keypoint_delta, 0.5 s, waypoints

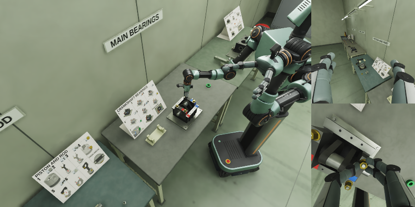R 180 1146 1028, 0 100 0, 9 0 100, 11, tips 0 -15 146, 12 14 146, -12 11 145. L 258 437 454, -90 17 -39, -39 6 92, 126, tips 0 75 145, 12 -74 147, -12 -74 147. Base. Camera 1315, -5 77 64, 100 7 0

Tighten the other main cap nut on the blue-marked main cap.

R498498503503499492491499507t500497499i500503500m500505500 L499500501 B500500500
